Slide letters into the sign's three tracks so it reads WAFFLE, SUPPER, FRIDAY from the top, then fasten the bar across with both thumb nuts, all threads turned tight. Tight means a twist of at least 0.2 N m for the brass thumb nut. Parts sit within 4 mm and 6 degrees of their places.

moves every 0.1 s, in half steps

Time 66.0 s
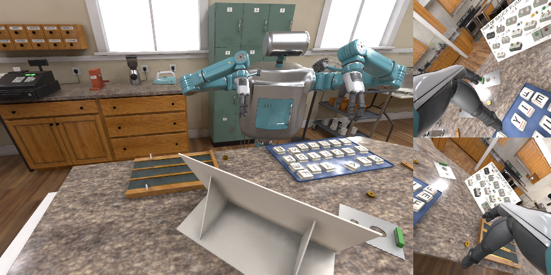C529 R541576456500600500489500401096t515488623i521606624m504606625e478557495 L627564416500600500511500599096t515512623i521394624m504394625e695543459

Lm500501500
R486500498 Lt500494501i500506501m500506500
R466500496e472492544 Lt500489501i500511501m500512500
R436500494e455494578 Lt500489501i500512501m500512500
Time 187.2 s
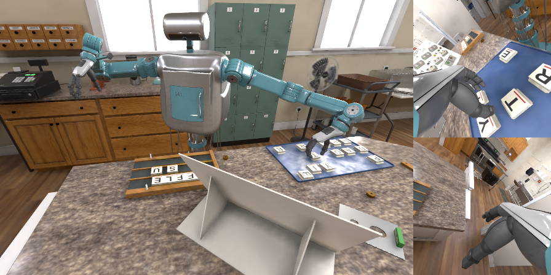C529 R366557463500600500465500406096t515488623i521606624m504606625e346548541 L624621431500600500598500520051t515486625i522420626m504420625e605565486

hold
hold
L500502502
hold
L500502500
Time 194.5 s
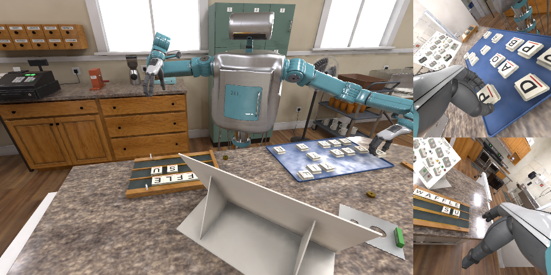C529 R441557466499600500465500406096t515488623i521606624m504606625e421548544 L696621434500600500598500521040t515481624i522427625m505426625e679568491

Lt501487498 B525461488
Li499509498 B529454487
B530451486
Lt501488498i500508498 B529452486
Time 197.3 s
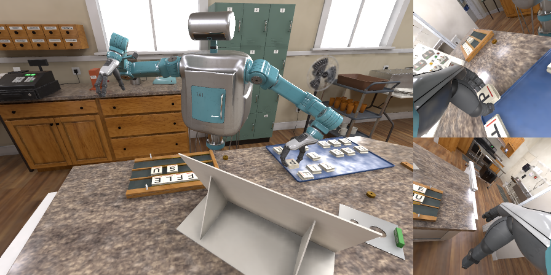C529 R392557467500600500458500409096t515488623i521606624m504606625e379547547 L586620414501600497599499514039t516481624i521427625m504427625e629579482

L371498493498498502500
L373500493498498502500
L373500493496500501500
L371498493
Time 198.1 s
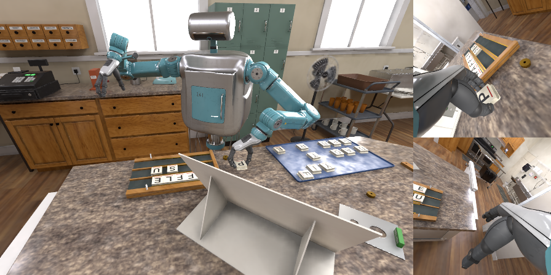C529 R392557467500600500458500409096t515488623i521606624m504606625e379548547 L534620412500600494599500515039t515481624i521427625m504427625e612587455

L372498491e387554445
L371498493498498502500
L371500493498498502500
L373500493
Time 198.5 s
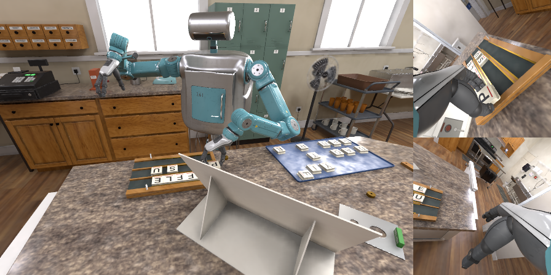C529 R392557467500600500458500409096t515488623i521606624m504606625e379547547 L506620410500600493599501516039t515481624i521427625m504427625e587597444

L373500493496500501500
L373500493t502485498m499505499
L373500493
L373500493496498501500
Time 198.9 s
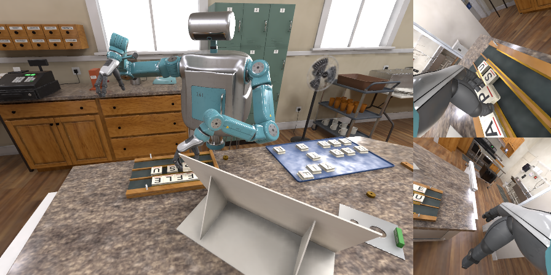C529 R392557467500600500458500409096t515488623i521606624m504606625e379547547 L476620409500600491599501516039t515481624i521427625m504427625e562598439

L373500493e393468482
L373500493t501486498i500509499m500504499e395458485
L374500491498500502500t500487498e389454496
L373502493t500488498i500508499m500503499e391442498
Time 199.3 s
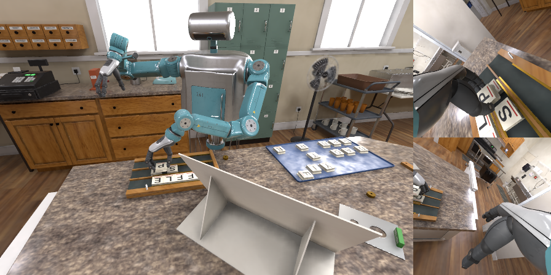C529 R392557467500600500458500409096t515488623i521606624m504606625e379548547 L448620408500599490599501517039t516481624i521427626m503427625e538589437

L377502494496500501500t500489498e399420496
L404502494t500491498i500506498e417422499
L436500494498498502500i500506499m500503500e440438504
L468500495e469468503
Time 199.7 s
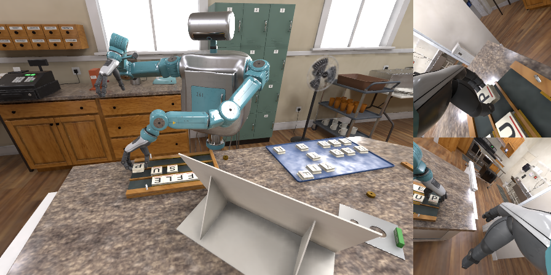C529 R392557467500600500458500409096t515488623i521606624m504606625e379548547 L427620408501599488599501517040t515482624i522427625m503426625e519573437

Lt501487498i500508499m501504499
Lt501486498i500510498
Li499509498
L500502498t501487498m500504499
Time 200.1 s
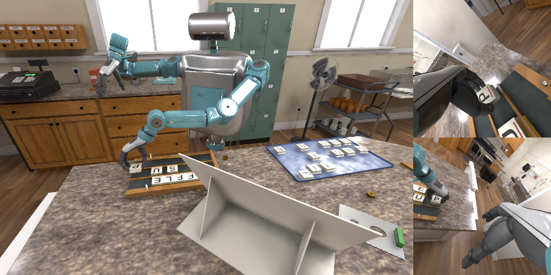C529 R392557467500600500458500409096t515488623i521606624m504606625e379548547 L426620407500599488599502517039t515481624i522427625m504427625e518572437

Lt501488498i499508499
hold
hold
L504514499500498500500t501489498i500508498
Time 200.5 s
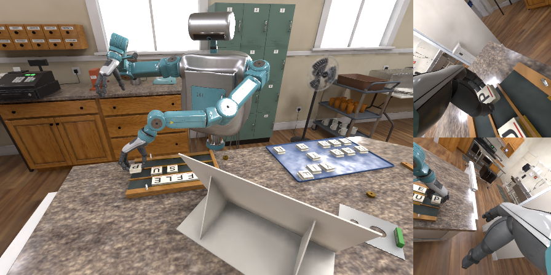C529 R392557467500600500458500409096t515488623i521606624m504606625e379548547 L426620407500599488599502517040t515481624i521427626m504427625e518572437

L507526497500496498500i500507498m500503499e505498497
L507530497t501490498e505496495
L504522501t501489498e505498497
L503514509t501486498i500508499m500504499e507502497
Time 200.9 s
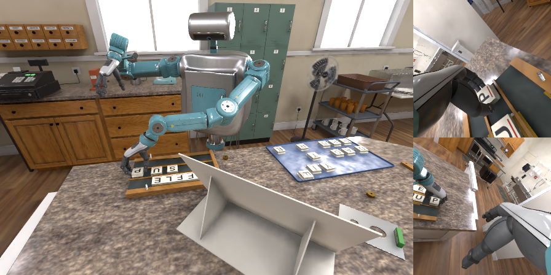C529 R392557467500600500458500409096t515488623i521606624m504606625e379548547 L427625407501599488598501519040t515481624i521427625m504427625e519572437

L502506512504500501500t501484497i500510498e507500495
L507506507512500502500m500505499e510498491
L512508502521500506500e512494488
L520506501517500505500t503485498e521500483
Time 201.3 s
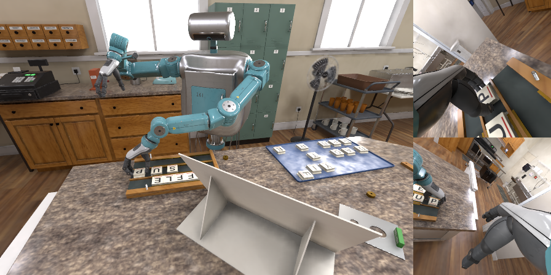C529 R392557467500600500458500409096t515488623i521606624m504606625e379548547 L428627408500600495598501519039t514481624i522427625m504426625e521572435

L526504502510500502500t503486498e530502481
L534504504e540504476
L537502506t502490498i500507499m500504499e547506475
L543500507502502498500t500496500i500502500m500501500
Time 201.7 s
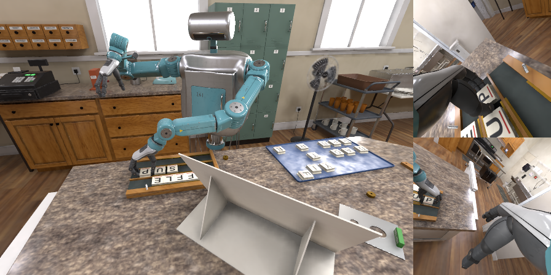C529 R392557467500600500458500409096t515488623i521606624m504606625e379548547 L434627409499600499598502519039t515481624i522427625m504426625e529573430

L545498507501504496500t499500500i500499500m500499500
L541498507t500501500i500499500m500498500
L534500506t500501500i500498500m500498500
L524498504502500500500t500502500i500498500m500498500
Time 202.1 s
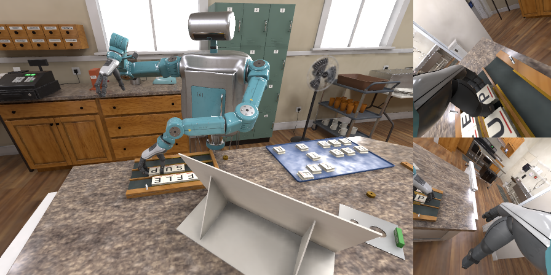C529 R392557467500600500458500409096t515488623i521606624m504606625e379548547 L443627410500600499598500518043t514483624i522425626m504425625e538574426

L516498503t500504500i500496500m500496500
hold
L502500500
Lt500501500
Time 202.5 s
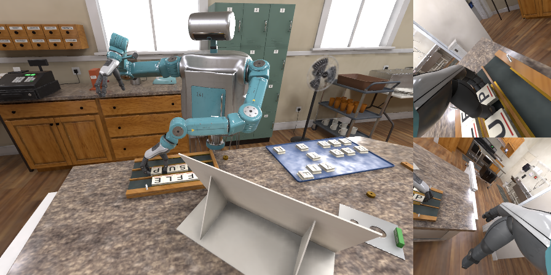C529 R392557467500600500458500409096t515488623i521606624m504606625e379548547 L446627411500600500598500518051t514486624i522421626m504420625e541575426

hold
L500498500i500499500
L500492500
L500482500t501500500i499499500
L500470500
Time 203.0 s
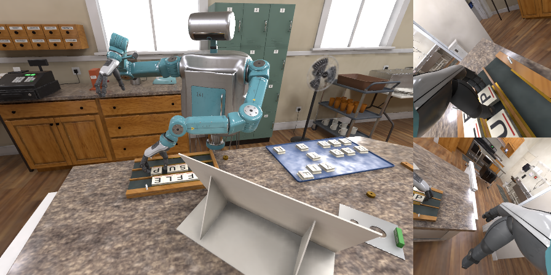C529 R392557467500600500458500409096t515488623i521606624m504606625e379548547 L446624411500600500598500517051t515487624i521420626m504420625e541574425

L500462500
L500464500
L500474500
L500486500
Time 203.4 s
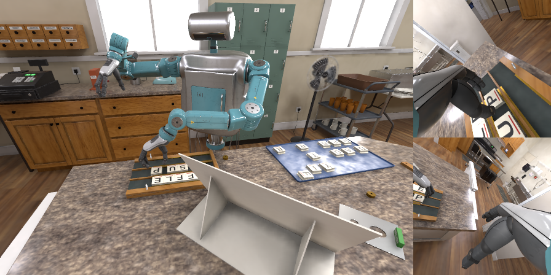C529 R392557467500600500458500409096t515488623i521606624m504606625e379548547 L446618411500600500598500518051t515487624i521420626m504420625e541571424

hold
hold
hold
B496502505
B485506517
